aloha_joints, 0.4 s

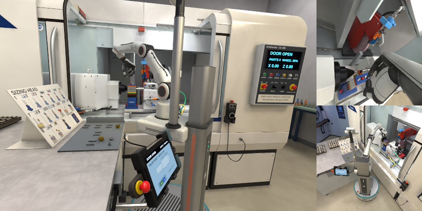R joints 15 35 54 -73 103 49, 683 -321 1227, -3 -6 -100, -11 -99 6, 5, tips 23 47 154, 26 83 157, 9 64 91, -15 60 82, -31 59 74. Torso joints 581. Base. Camera -393 911 1273, 49 -85 -20, -86 -51 4
[0.269, 0.612, 0.948, -1.266, 1.806, 0.859, 0.04, 0.023, 0.047, 0.154, 0.026, 0.083, 0.157, 0.009, 0.064, 0.091, -0.015, 0.060, 0.082, -0.031, 0.059, 0.074, 0.581, 0.000, 0.000, 0.000]

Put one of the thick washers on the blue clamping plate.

[0.284, 0.667, 0.935, -1.251, 1.743, 0.919, 0.00, 0.025, 0.051, 0.153, 0.026, 0.079, 0.155, 0.009, 0.064, 0.091, -0.015, 0.060, 0.082, -0.030, 0.059, 0.074, 0.581, 0.000, 0.000, 0.000]
